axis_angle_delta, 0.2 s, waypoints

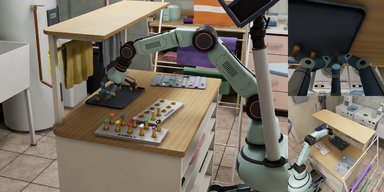R 675 47 903, 44 2 -90, 41 88 22, 7, tips 0 -11 146, 10 6 146, -10 5 145. Base. Camera -60 1735 1600, 29 -89 -36, -95 -31 0

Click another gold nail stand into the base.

position: -4.4 0.7 1.0; rotation: 0.28 -0.96 0.03 0.6; gripper: 0.0; thumb: 0.0 1.0 -0.5; index: -1.4 -0.9 -0.9; middle: 1.3 -0.6 -0.8
base: 0.0 0.0 0.0
